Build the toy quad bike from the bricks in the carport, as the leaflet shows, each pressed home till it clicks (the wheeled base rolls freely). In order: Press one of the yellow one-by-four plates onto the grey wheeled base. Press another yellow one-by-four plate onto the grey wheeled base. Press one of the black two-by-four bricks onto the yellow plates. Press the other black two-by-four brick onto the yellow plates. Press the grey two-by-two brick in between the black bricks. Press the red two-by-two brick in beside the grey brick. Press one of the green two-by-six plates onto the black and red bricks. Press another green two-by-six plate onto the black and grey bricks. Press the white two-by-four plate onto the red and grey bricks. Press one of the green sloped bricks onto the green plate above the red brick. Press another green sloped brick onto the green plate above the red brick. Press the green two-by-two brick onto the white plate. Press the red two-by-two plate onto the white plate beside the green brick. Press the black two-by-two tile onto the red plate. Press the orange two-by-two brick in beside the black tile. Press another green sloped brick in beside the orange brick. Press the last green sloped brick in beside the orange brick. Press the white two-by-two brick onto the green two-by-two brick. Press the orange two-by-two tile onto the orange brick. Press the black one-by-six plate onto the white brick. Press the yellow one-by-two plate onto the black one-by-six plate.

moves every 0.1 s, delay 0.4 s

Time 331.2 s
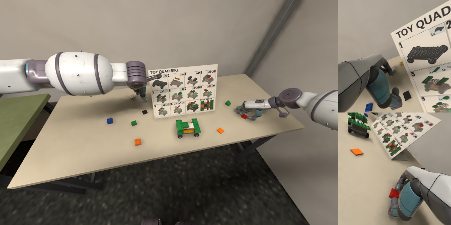C552 R631652364500600500424500565014t524534633i526580635m509555592e666548250 L463620376500600500549500413026t524474633i525410635m509445593e370543310 E506551

R500490500t500504498i500495498m500500498
R500491500e501493499
R500490501t501506498i501494498m500500498
R500485501
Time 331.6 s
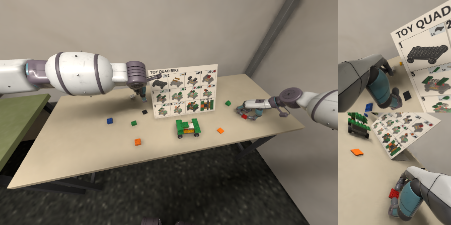C552 R631651364500600500424500565013t524534634i526580635m509555589e666548250 L463620376500600500549500413026t524474633i525410635m509445593e370543310 E506551

R500477500t500507497i501493497m500500498
R499467500t500508497i501492497
R497461499499501500500e504486490
R487460497499503501500t501509497i502491497m500500498e504484489
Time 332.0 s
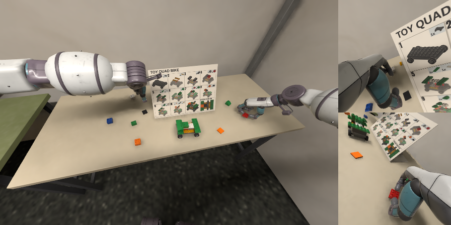C552 R630647364500600500424500565013t524534634i526580635m509555587e666545249 L463620376500600500549500413026t524474633i525410635m509445593e370543310 E506551

R474467493498506501500e503483491
R461479490497509501500t501510496i502490496m500500498e502485493
R452491487496511502500e501489497
R447498486496512502500t501512495i501488495m500500499e500492500
